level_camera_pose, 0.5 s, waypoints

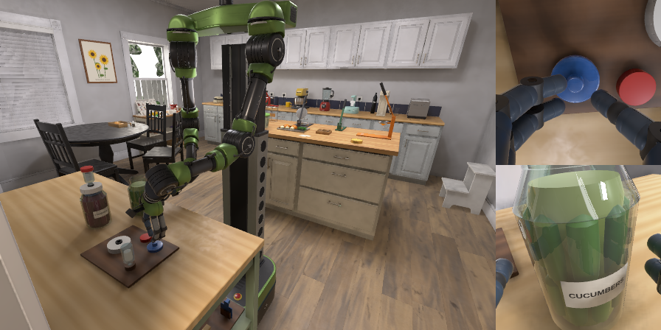R -443 503 948, -86 17 -48, -49 0 87, 117, tips 0 -67 146, 12 66 147, -12 66 147. L -319 516 691, -5 100 -5, -76 0 65, 21, tips 0 20 145, 12 -18 146, -12 -18 146. Base. Camera 1438, 0 35 94, 100 -1 0
R389626487414517452451500587117t500500500i500500500m500500500 L420629423495600495424500565021t500500500i500500500m500500500 B500500500

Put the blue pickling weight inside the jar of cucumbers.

R383627483414517452451500587110t500501500i500498499m500498499 L420635422500600500424500565021
